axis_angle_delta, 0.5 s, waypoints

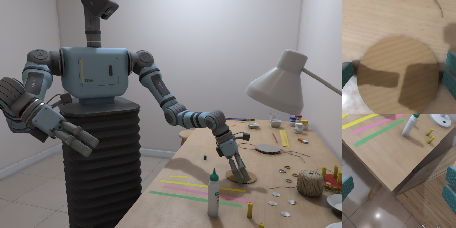R 551 -132 955, 28 72 -64, 93 -5 36, 120. L 532 414 759, 36 34 -87, 75 -66 6, 120. Camera 1191 -236 1183, -87 45 -21, 46 89 0

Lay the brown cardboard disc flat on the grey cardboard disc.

right position: 0.0 0.0 0.0
left position: 0.0 0.0 -0.1; rotation: 0.79 -0.20 0.58 0.8; gripper: 10.8
